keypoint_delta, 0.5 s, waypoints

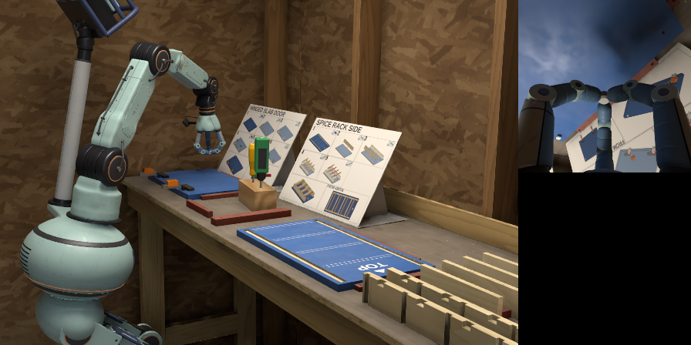R -181 446 2627, 5 100 7, 78 -9 62, 10, tips 0 -14 132, 11 6 132, -11 6 132. Base. Camera 548, 0 19 98, 100 0 0

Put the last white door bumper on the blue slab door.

R487547617497498491482502479t500503498i495497497m503498498 B500500500
